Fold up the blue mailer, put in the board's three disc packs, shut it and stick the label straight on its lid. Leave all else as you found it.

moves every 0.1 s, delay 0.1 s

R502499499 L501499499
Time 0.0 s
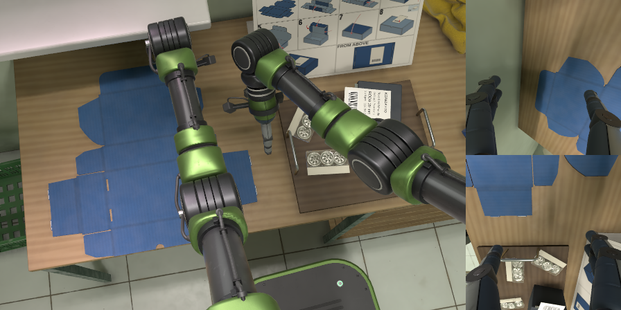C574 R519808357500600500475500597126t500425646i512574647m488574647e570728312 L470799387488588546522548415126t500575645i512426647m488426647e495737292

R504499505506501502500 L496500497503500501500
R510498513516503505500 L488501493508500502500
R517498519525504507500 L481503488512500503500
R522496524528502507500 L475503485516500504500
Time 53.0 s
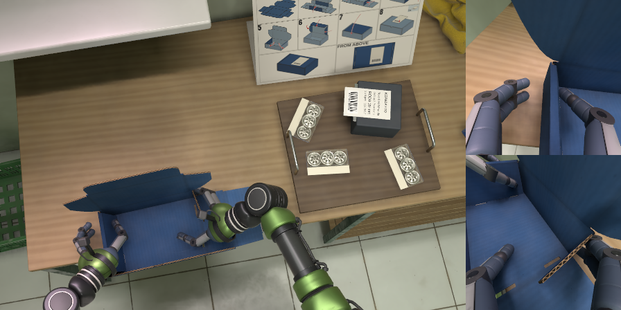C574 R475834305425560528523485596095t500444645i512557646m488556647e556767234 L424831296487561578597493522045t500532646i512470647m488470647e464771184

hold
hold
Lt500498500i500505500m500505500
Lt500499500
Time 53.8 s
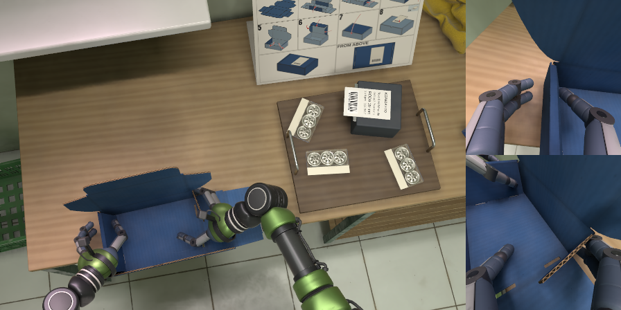C574 R475834305425560528523485596095t500444645i512557646m488556647e556767234 L424831296487561578597493522038t500533646i512477647m488477647e464771184

Li500506500m500505500
Li500506500m500505500
Lt500498499i500506500m500505500
Li500506500m500505500
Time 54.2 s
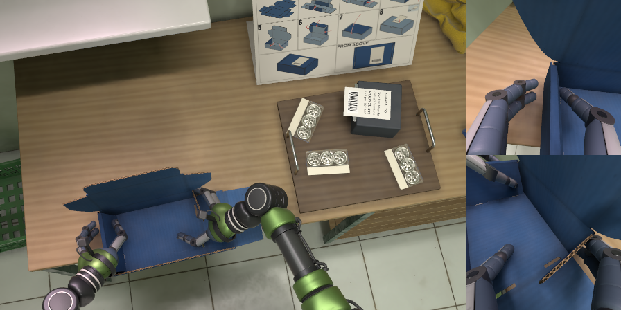C574 R475834305425560528523485596095t500444645i512557646m488556647e556767234 L424831296487561578597493522033t500534646i512484647m488483647e464771184

Lt500499499i500506500m500505500
Li500506500m500505500
Lt500499500i500506500m500505500
Lt500499500i500506500m500505500
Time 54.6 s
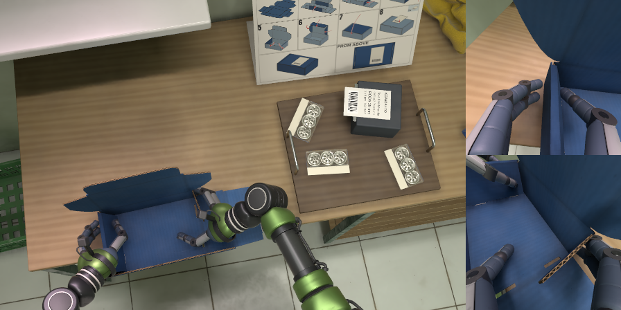C574 R475834305425560528523485596095t500444645i512557646m488556647e556767234 L424831296487561578597493522028t500535645i512491647m488489647e464771184

Lt500499500m500505500
Lt500499500m500505500
Lt500494499i500504498m500503498
Lt500485497i500509495m500507496
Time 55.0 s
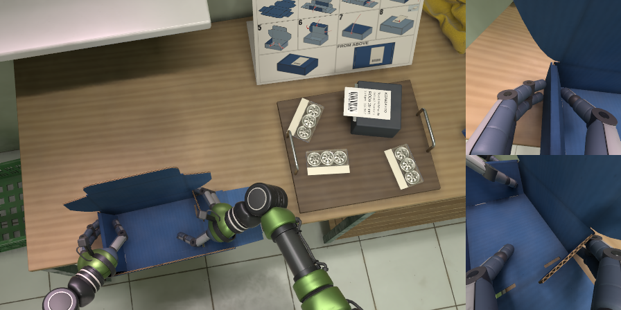C574 R475834305425560528523485596095t500444645i512557646m488556647e556767234 L423831296487561578597493522023t500535646i512496647m488494647e464771184

Lt500477494i500515492m500512493
Lt500476492i500516490m500514492
Lt500476492i500518490m500515492
Li500518491m500515493
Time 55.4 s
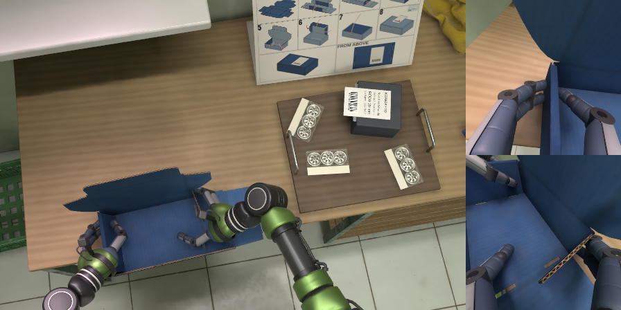C574 R475834305425560528523485596095t500444645i512557646m488556647e556767234 L424831296487561578597493523015t500530644i512498645m488497644e464771184

hold
hold
hold
hold
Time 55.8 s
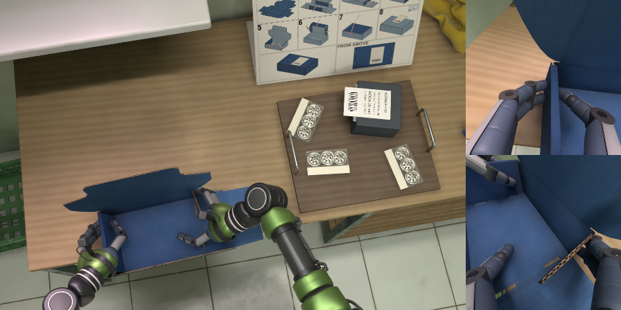C574 R475834305425560528523485596095t500444645i512557646m488556647e556767234 L423831296486561578597493523014t500530644i512499646m488498645e464771184

L500498499501501495500
L499496498503501489500
L498496498503500486500t500480494i500516491m500513493
L499496499503500486500t500480494i500516491m500514493
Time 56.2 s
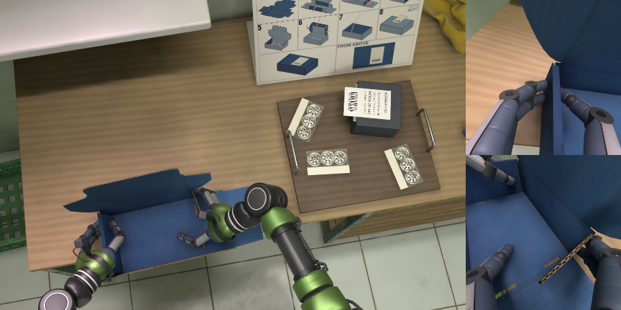C574 R475834305425560528523484596095t500444645i512556646m488556647e556767234 L423831296491561579596485522011t500527644i512500645m488498645e464771185

L499497499503500487500t500481494i500516491m500515492
L499497499503500488500t500481493i500516492m500517491
L499498499502500491500i500515492m500519490
L499498499501500496500
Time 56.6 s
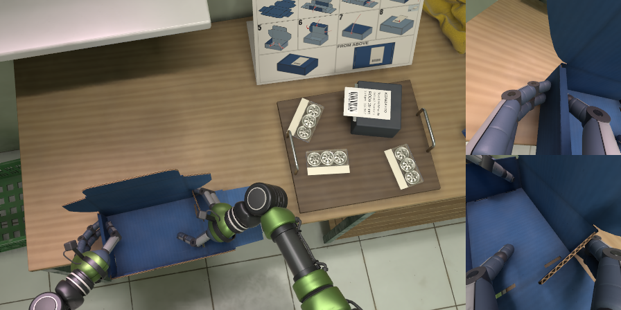C574 R475834305425560527523485596095t500444645i512555646m488556647e556767234 L423830296500559581593470522004t500523644i512504644m488498644e462771188

L500499499500500503500
L500501499498500509500t500482493i500513493
L501501500497500513500
L502502499497500514500
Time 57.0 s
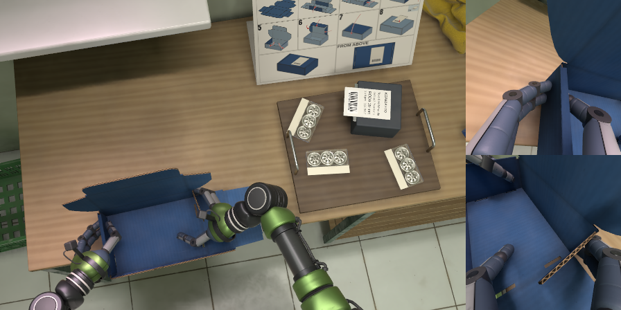C574 R475834305425560527523485596094t500444645i512555646m488556647e556767234 L423830296497560580594475522004t500524644i512505644m488500644e462771188

L502504499497500512500
L502505499498500510500m500516491
L502506498498500508500
L502506498498500508500
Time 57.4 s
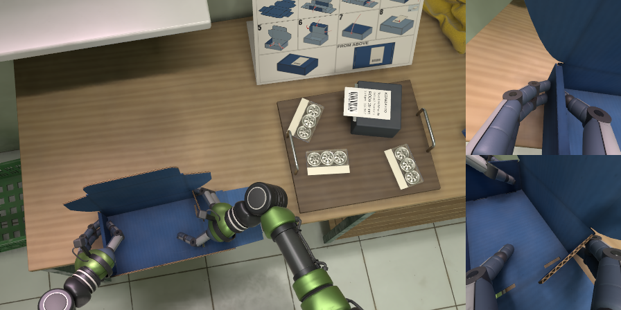C574 R475834305425560527523485596095t500444645i512556646m488556647e556767234 L422831296488561578597490522004t500524643i512504645m488502644e463771186

L502508498498501507500
L502510498498501507500
Lt500482494i500515491m500513493
L502510498498500503500t500481493m500512494
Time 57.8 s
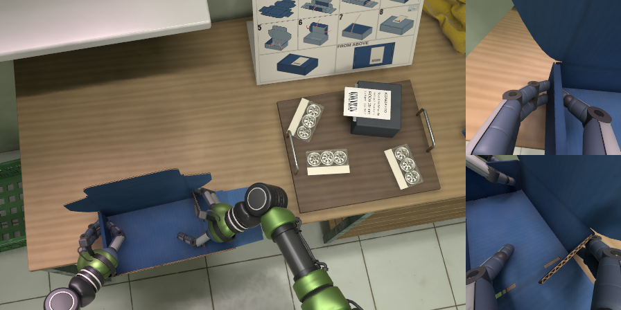C574 R475834305425560528523485596095t500444645i512556646m488556647e556767234 L422831296483560578598498522003t500524643i512503645m488503643e464771184

hold
hold
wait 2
L499501500500500500500
hold
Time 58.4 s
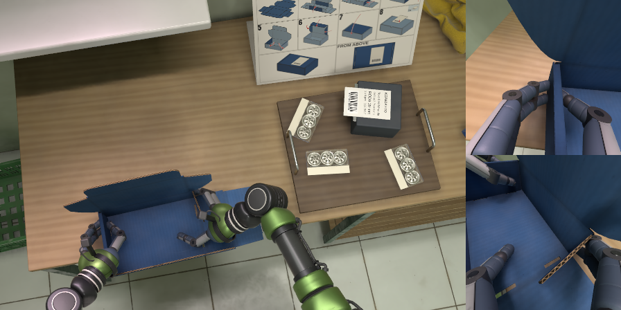C574 R475834305425560528523484596095t500444645i512556646m488556647e556767234 L423831296482560578597500522003t500524643i512503645m488503644e464771184

L500501501
hold
L500500500500500500500
hold
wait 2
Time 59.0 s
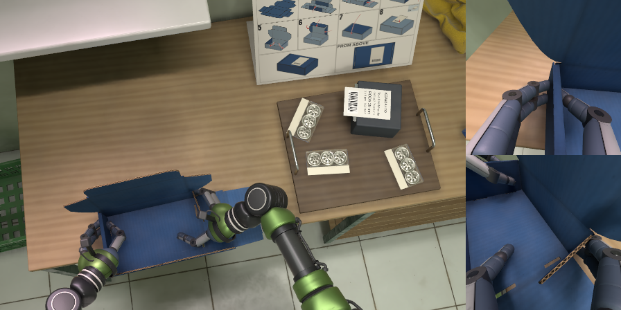C574 R475834305425560528523485596095t500444645i512556646m488556647e556767234 L422831296482560578597499523003t500524643i512503645m488503644e465771183

hold
Lt500490497i500508496m500506497
Lt500499500i500501500m500501500
Lt500501500i500499500m500499500
Lt500502500i500497500m500497500
Lt500503500i500496500m500496500
L500500500t500508501i500487500m500486501
Lt500510501i500482500m500480501
Lt500506501i500481501m500482502
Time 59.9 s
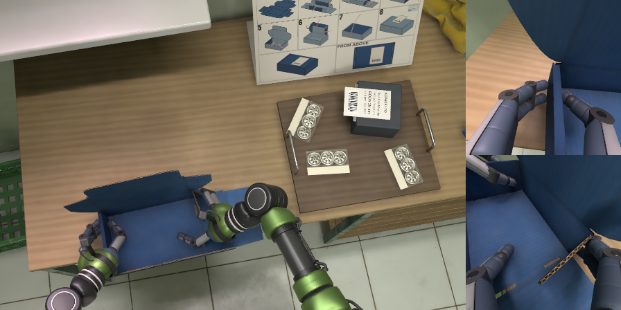C574 R475834305425560528523485596095t500444645i512556646m488556647e556767234 L422831296482560578597500522015t500529644i512497645m488497645e464771184

Lt500500501m500488502
Lt500496501i500492501m500494501
Lt500494500
Lt500494500
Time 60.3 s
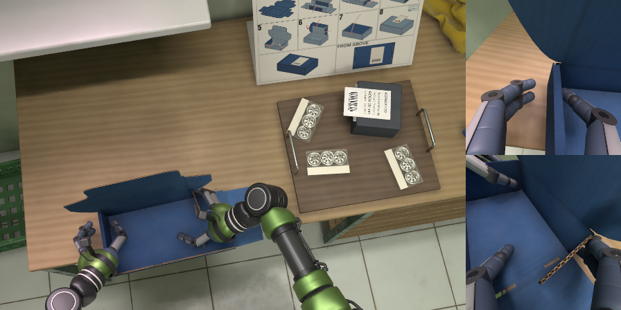C574 R475834305425560528523485596095t500444645i512556646m488556647e556767234 L422831296482560578597500522037t500533645i512479646m488479647e464771184

Lt500493500m500499500
hold
hold
Lt500497500
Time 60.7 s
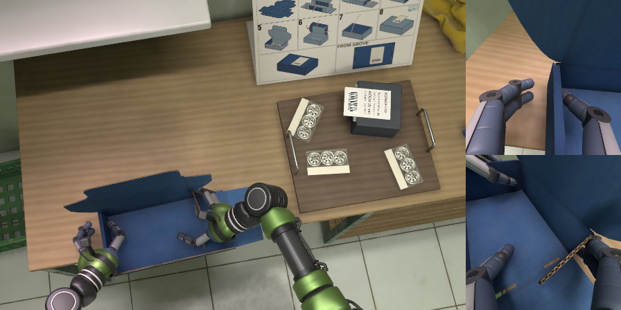C574 R475834305425560528523485596095t500444645i512556646m488556647e556767234 L422831296482560578597499522032t500526646i512477647m488477647e465771184

L502497498498500500500
L506492495495500499500t500497500
L509484493493500499500
L511475491492500499500
L512468487488498497500t500500499
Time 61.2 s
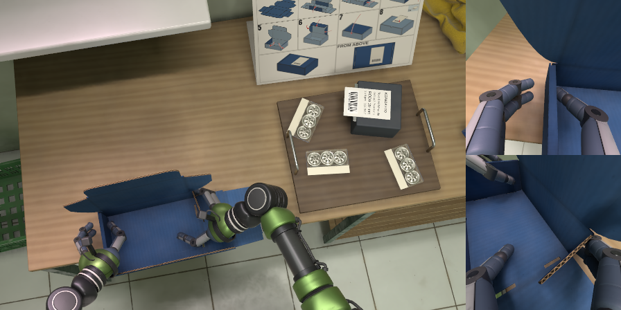C574 R475834305425560528523485596095t500444645i512556646m488556647e556767234 L424829295483563575597500522029t500523646i512477647m488477647e465770182

L513462481483496495500t500501500
L515465480477492493500
L521474485473487490500
L526486493471483489500
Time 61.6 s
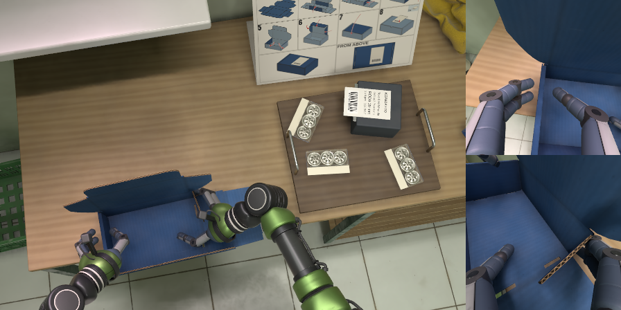C574 R475834305425560528523485596095t500444645i512556646m488556647e556767234 L429818289484577561596499527029t500524646i512477647m488477647e467770178

L530496499471481487500
L530508501472481487500
L529520502474481486500
L524532503478483486500
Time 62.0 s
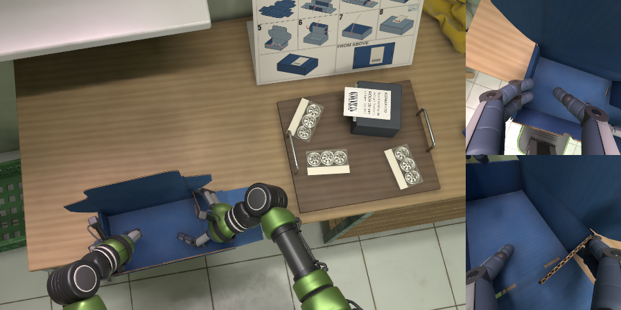C574 R475834305425560528523485596095t500444645i512556646m488556647e556767234 L438815287487595528588498547030t500524646i512477647m488477647e462771183

L519541503482485487500
L512541502488489490500
L507535500493493494500
L504527499
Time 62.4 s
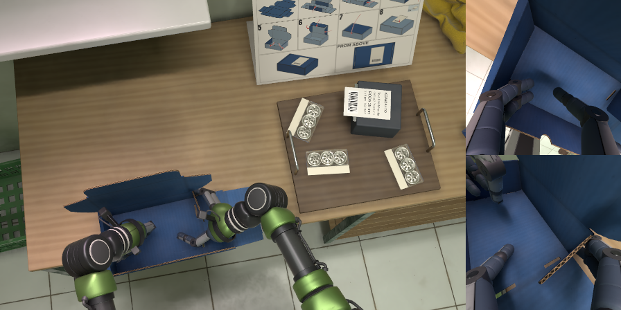C574 R475834305425560528523485596095t500444645i512556646m488556647e556767234 L446828288499600503578499563030t500524646i512477647m488477647e458771192

L502521500
L501516500500500500500
hold
hold
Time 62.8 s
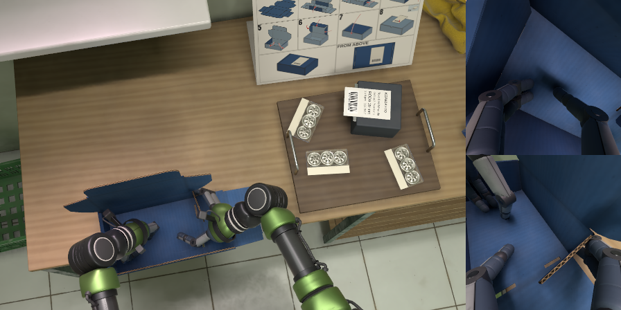C574 R475834305425560528523484596095t500444645i512556646m488556647e556767234 L447835288501600501576498565030t500524646i512477646m488477646e458771194

L499508499500500500500
Lm500500501
hold
R501505500502501498500t500499500m500498500 Li500500501
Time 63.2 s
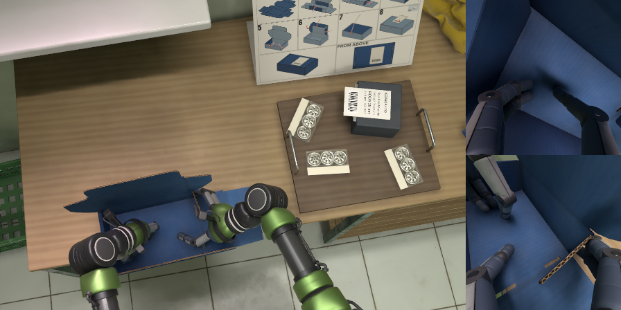C574 R475834305425560528523484596094t500445645i512556646m488556647e556767234 L447836288501600501576499566030t500524645i512477646m488477646e458771194

R503501503501501498500t500496500i500502500m500502500
R506497505500501499500t500493500i500506500m500505500
R509493507499500499500t500492500i500507500m500507500
R516491508498500499500t500494500m500505500
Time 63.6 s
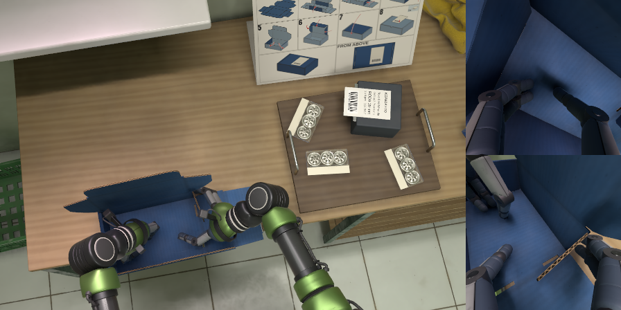C574 R477834306426561528524485596103t500440645i512560646m488559647e556767234 L447836288501600501576499566030t500524645i512477646m488477646e458771194

R524491509497499497500 Li500500502m500500502
R531494509496498496500t500499500
R535495509496498495500
R529497507497498496500
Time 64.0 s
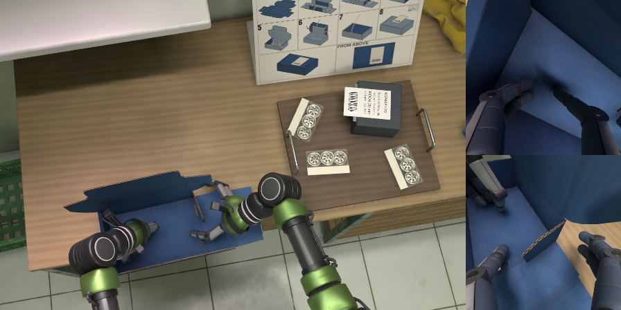C574 R485831309427564525522488597110t500435645i512563646m488563647e558767235 L447835288501600501575499566029t500524646i512478646m488478646e458771194

R518498505
Lm500499501
Li500499501
hold
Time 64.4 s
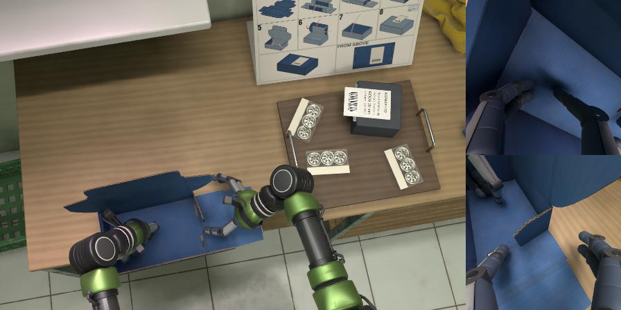C574 R492830311429566522520489597110t500435645i512563646m488563647e559767236 L447835288500600501575499566029t500524646i512478647m488478647e458771194

Lm500498501
R501499500501499499500t500509500i500491500m500492500 Li500498501
R504496500503497497500t500513500i500487500m500489500
R508494500505494495500t500512500i500487500m500489500
R509493499506493493500t500512500i500487500m500489500
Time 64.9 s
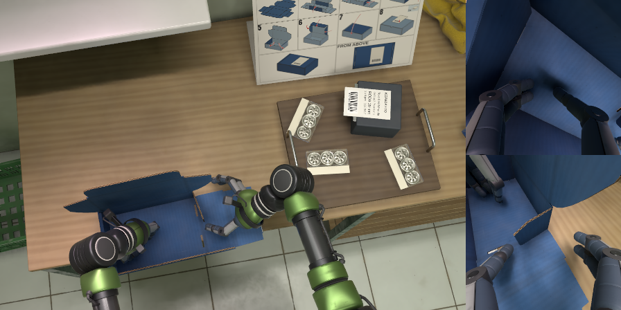C574 R492829311429567522518487597092t500445645i512553646m488554647e560767236 L447835288501600501575499566029t500524645i512477646m488477646e458771194

R510493499506492493500t500512500i500487500m500488500
R509493499506492493500t500512500i500487500m500488500
R510493500506492493500t500512500i500488500m500488500 Lm500498502
R510493500505493493500t500512500i500488500m500488500
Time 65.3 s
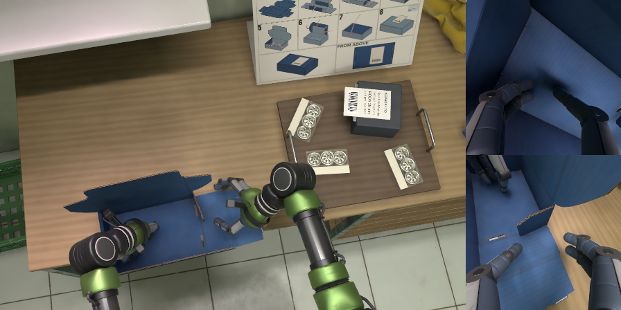C574 R496827310433571521508478597063t500459645i512538646m488541647e560768235 L447835288501600501575499566029t500524645i512477646m488477646e458771194

R510493501506493493500t500512500i500488500m500488500
R509493500506492493500t500512500i500488500m500488500
R509493500507491493500t500512500i500488500m500487500 Lt500501500
R509494500507490492500t500511500i500490500m500487500 Li500498502
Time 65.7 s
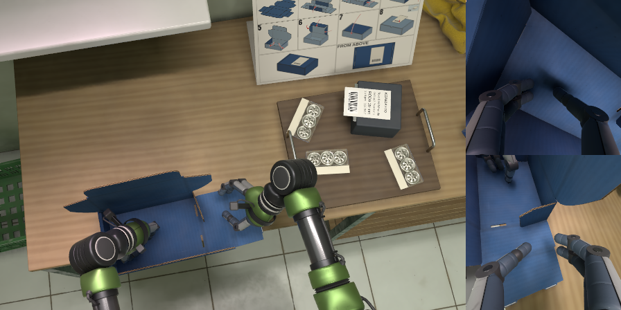C574 R500824310437575521496471596034t500474646i512524646m488526647e560768234 L447835288501600500575499566029t500524645i512477646m488477646e458771194

R509495501508488492500t500503499i500498499m500497499
R508495502510486491500t500511496i500492497m500492497
R508496502511483491500t500503499i500498500m500497499
R508496502512482490500t500510497i500493498m500491498
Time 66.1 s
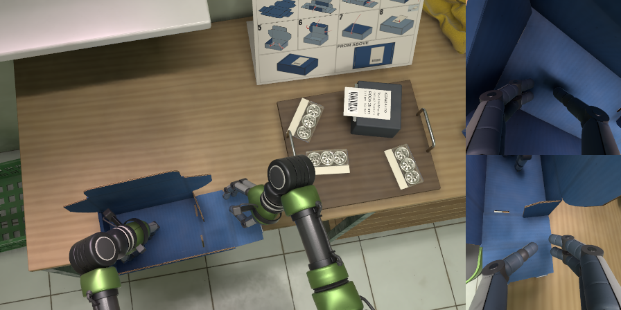C574 R503823311441578520479462590014t500485643i512515645m488516645e560768234 L447835288500600500575500566029t500524645i512478647m488478647e458771194

R507497502512480489500t500515494i500488496m500487496
R507498503514478488500t500497502i500501501m500501501
R506499503515475488500t500498502i500501501m500501501
R504501503517472487500t500490504i500507503m500507503 Lm500497501
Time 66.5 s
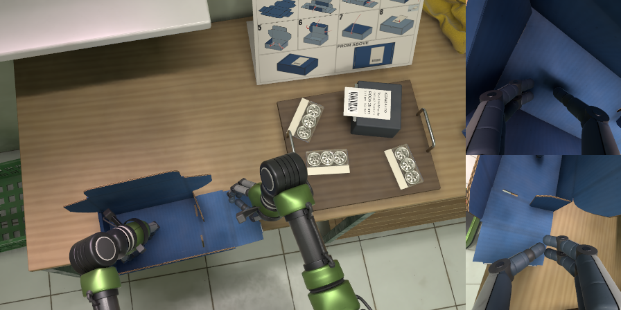C574 R506822312447583519453453574002t500491642i512510644m488510644e559768234 L447835288500600500575500566029t500524645i512478647m488478647e458771194

R500502502518471488500t500494502i500504502 Li500497501
R496505501517472489500
R493507501514475491500 Lm500497502
R491508500512479492500 Li500497502m500497502
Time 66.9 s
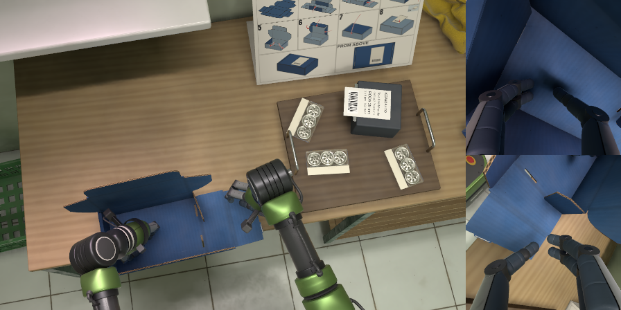C574 R506823312452585519426449543013t500484645i512515647m488514646e557768232 L447836288500600501575499566030t500524645i512477646m488477646e458771194

R490509500510482494500
R490508500509483495500
R489509500509483495500
R488509499510482495500
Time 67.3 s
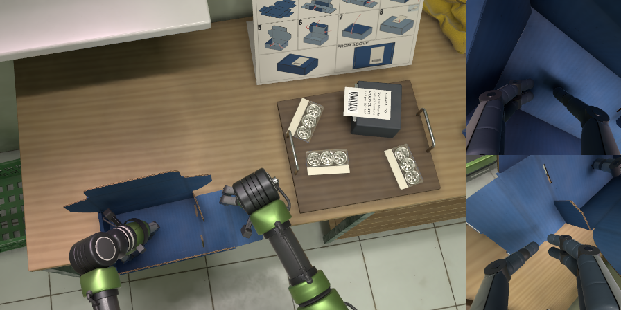C574 R503826312454587518415451518014t500484645i512515647m488515646e556768231 L447835288500600500575499566030t500524645i512477646m488477646e458771194

R482512497511482495500
R475516494511484495500
R467516491509486496500 Lt500500501
R462512487507488496500
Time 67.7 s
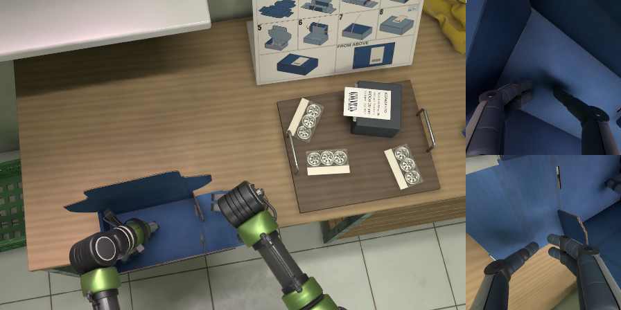C574 R497830311455587520411455493014t500484645i512515647m488515646e555769229 L447835288500600500575500566030t500524645i512477646m488477646e458771194

R459506487504490497500 Lm500496502
R458502490502492498500
R461501497 Lt500501500
R466500505
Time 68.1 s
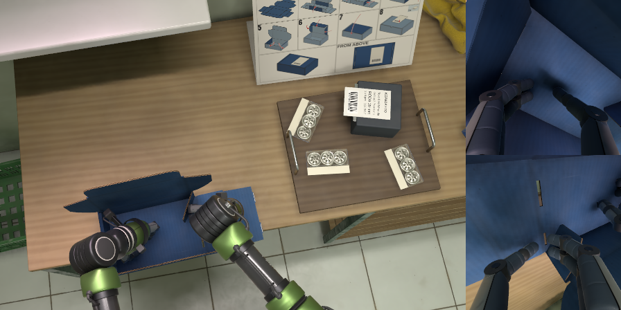C574 R483833307456588519411459481014t500484645i512515647m488514646e550768230 L447835288501600501575499566029t500524646i512477647m488477647e458771194

R473500508
R481500508
R489500506m500501501
R495500504 Lt500501500
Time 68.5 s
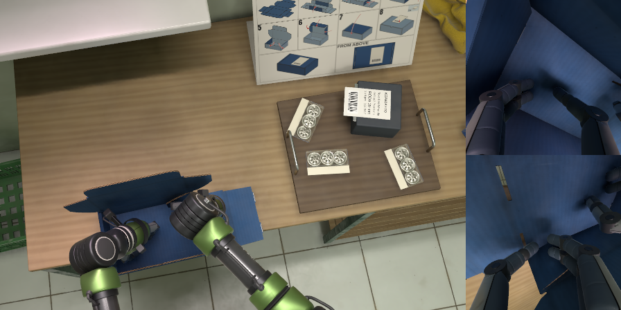C574 R474833309456588518411459480013t500484645i512515647m488514646e543765235 L447835288500600501575499566029t500524646i512477647m488477647e458771194

Rm500502501
hold
Rm500503501
hold
R500500500m500504501 Li500496502
R501500500
R509500496m500504501
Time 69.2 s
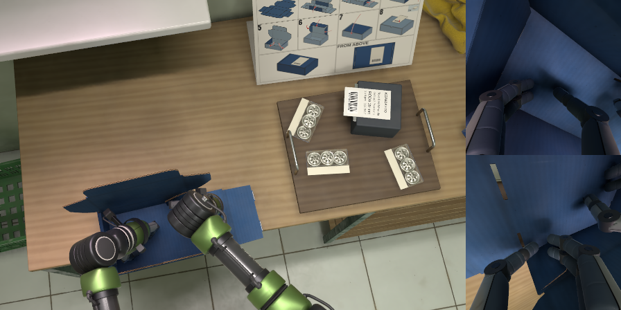C574 R473833309455588518411459480013t500484645i512515647m488514646e542764236 L447835288500600501575499566030t500524645i512477647m488477647e458771194

R522500490
R532501489
R534500493500502500500
R533500501499504501500m500499500 Lm500495502
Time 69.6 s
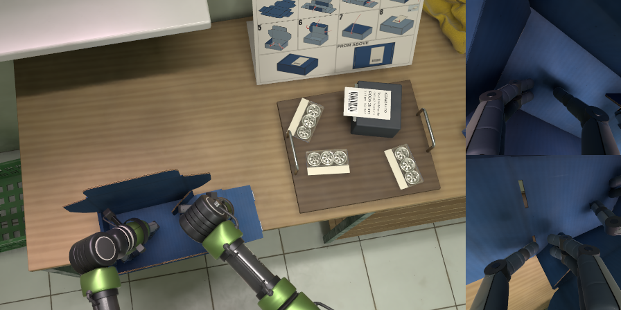C574 R481833307455588518411459480015t500484645i512515647m488517647e547766232 L447835288500600501575499566030t500524645i512477647m488477647e458771194

R535501510499506502500
R541499509493502501500m500498499
R550496498485494500500
R552493482480488499500
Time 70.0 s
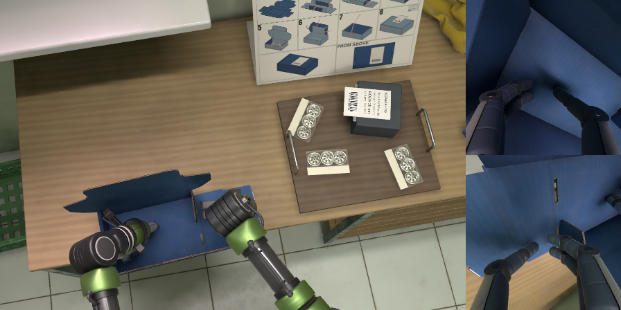C574 R494833309455588516411457486014t500484645i512515647m488516647e554768228 L447835288500600501575499566030t500524645i512477647m488477647e458771194

R549494466482487500500
R540496452487490500500
R532499443493493501500 Lm500495502
R519502441 Li500496501
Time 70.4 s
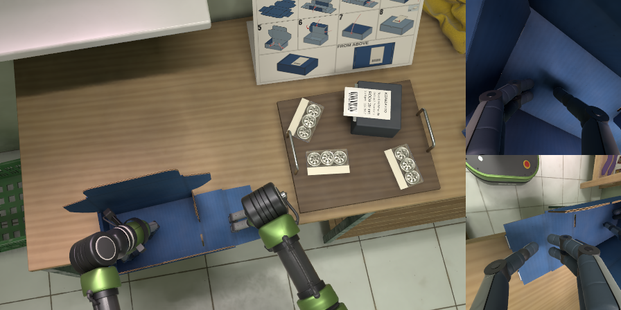C574 R510831296454589492413454482014t500484645i512515647m488515646e560770224 L447835288500600500575500566030t500524645i512477647m488477647e458771194

R503504445
R486505460500499500500
R472504482500499499500
R468503506
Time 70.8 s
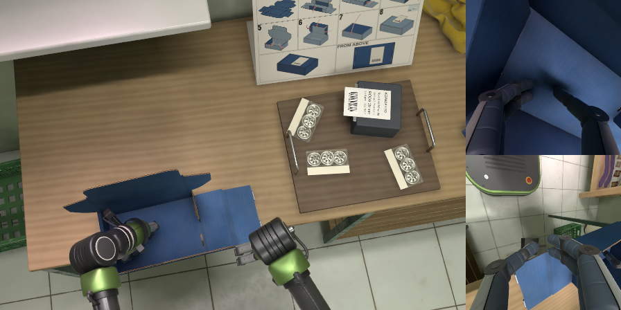C574 R511832279454588490414453480014t500484645i512515647m488515646e568771209 L447835288500600501575499566030t500524645i512477646m488477646e458771194

R473502526500500498500
R477501535
R476501537500500498500
R470500531500500497500
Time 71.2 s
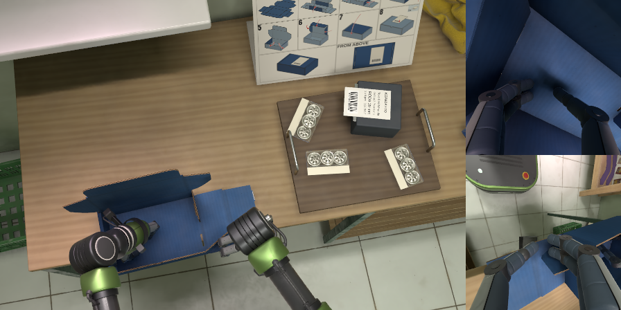C574 R502832287456589490413455480014t500484645i512515647m488515646e562771217 L447835288500600501575499566030t500524645i512477646m488477646e458771194

R463499522501500496500m500500501 Lt500500501i500496502m500495502
R459499510501500496500m500501501
R458499499
R463500489
